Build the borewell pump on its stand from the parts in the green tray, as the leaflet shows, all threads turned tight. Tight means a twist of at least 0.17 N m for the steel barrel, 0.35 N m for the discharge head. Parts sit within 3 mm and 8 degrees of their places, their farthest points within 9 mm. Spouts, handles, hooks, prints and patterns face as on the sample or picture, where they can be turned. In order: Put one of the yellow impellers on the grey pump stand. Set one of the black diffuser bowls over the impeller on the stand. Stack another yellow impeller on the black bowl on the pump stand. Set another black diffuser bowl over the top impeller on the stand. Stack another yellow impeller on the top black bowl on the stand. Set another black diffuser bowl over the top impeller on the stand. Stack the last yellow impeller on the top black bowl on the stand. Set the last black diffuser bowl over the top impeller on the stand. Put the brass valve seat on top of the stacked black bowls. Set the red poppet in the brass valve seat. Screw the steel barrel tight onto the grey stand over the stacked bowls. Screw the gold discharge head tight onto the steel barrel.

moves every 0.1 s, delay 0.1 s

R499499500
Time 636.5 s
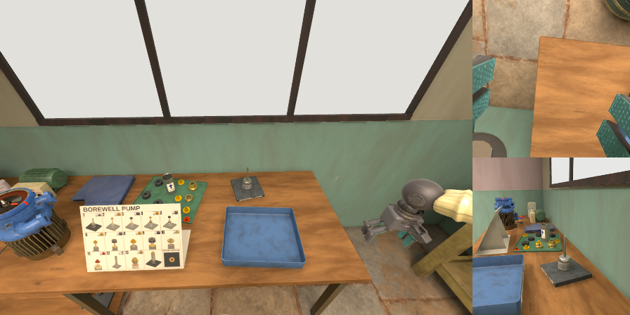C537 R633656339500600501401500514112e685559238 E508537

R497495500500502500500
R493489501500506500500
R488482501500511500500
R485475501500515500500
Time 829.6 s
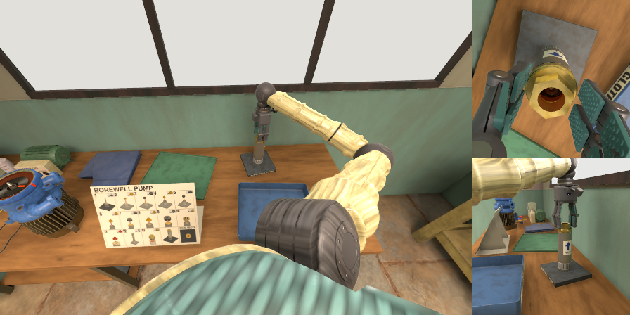C546 R532653439500600500525501403056e617616355 E445545

R499500499500454500500
R499500499500450500500
R500501498500449500500
R500500499500450500500
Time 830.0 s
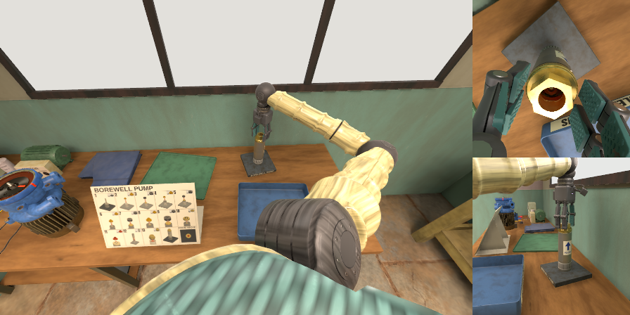C546 R532654439500600500581500442056e618613356 E445545

R499500499500450500500
R499500499500450500500e500495502
R499501499500450500500
R499500499500449500500
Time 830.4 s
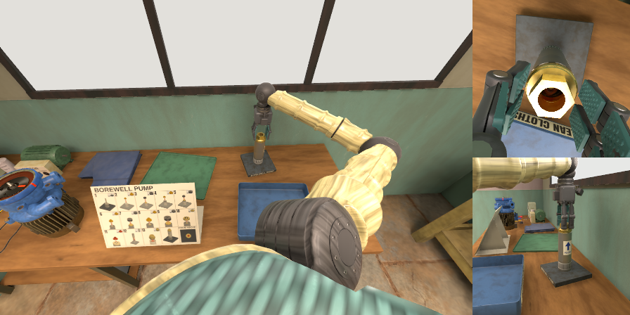C546 R532653439500600500599500515056e619609356 E445545

R500500499500449500500
R500500499500450500500
R499500499500450500500
R499500498500450500500
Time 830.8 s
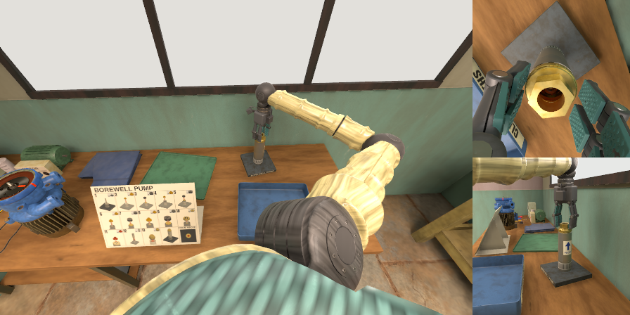C546 R532654439500600500560500580056e619606357 E445545

R499500499500449500500
R499500499500449500500
R499500499500450500500e499498502
R499500498500450500500
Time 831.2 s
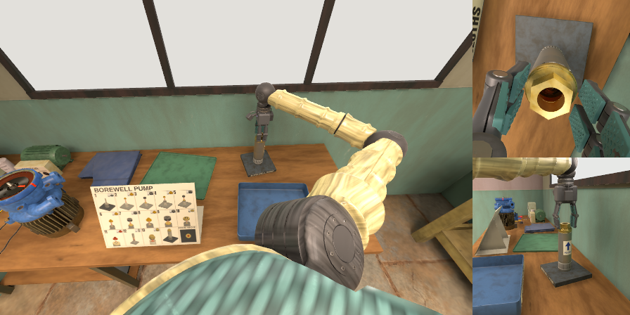C546 R532653439500600500486500599056e620603357 E445545

R499500498499449500500
R499500499500449500500
R499500499500450500500
R500500498500454500500
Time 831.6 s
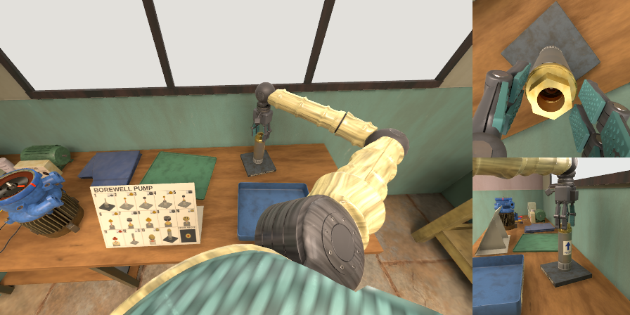C546 R532653439500600500420500561056e620602357 E445545

R499500499500471500500
R499500499500490500500
hold
hold
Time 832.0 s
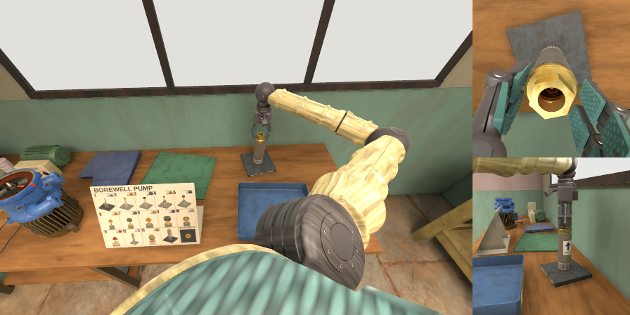C546 R532653438500600500404500529056e620600357 E445545

R499500498500504500476
R499500498500511500500
R499500499500527500500
R499500499500542500500
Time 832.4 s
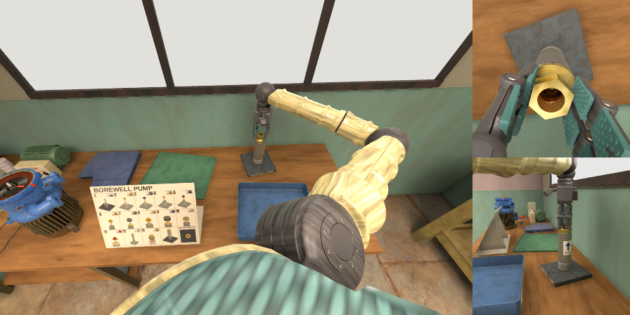C546 R531653438500600500409500542039e620601356 E445545

R499500499500548500500
R499500499500550500492
R500500499500550500500
R500500499500550500500
